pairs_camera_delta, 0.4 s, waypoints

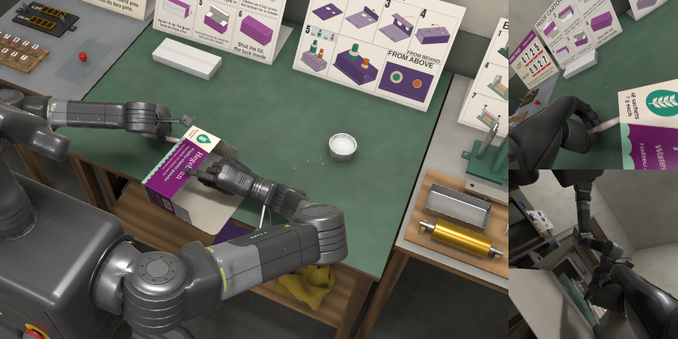R -120 21 1377, -67 -10 73, -62 -48 -63, 0, tips 32 78 95, 29 110 121, 5 40 64, -10 38 59, -22 37 54. L -243 -88 1470, -1 59 81, -5 81 -59, 9, tips 15 -35 124, 24 -58 125, 6 -59 125, -10 -42 56, -22 -42 51. Base. Camera 1976, 1 -59 -81

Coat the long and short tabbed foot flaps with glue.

R: position x=+1 y=+3 z=+4 rotation rx=-0.1 ry=+1.0 rz=-0.5 thumb thumb_x=+0 thumb_y=+0 thumb_z=+1 index index_x=+0 index_y=-15 index_z=+4 middle middle_x=+0 middle_y=+0 middle_z=+0 ring ring_x=+0 ring_y=+0 ring_z=+0 little little_x=+0 little_y=+0 little_z=+0 | L: position x=+5 y=+2 z=-2 rotation rx=+0.0 ry=-0.1 rz=-0.1 grip=-9 thumb thumb_x=+2 thumb_y=-11 thumb_z=-3 index index_x=-1 index_y=+4 index_z=-1 middle middle_x=+0 middle_y=+7 middle_z=-3 ring ring_x=+0 ring_y=+1 ring_z=+1 little little_x=+1 little_y=+1 little_z=+1 | base forward=+0 left=+0 turn_left=+0.0
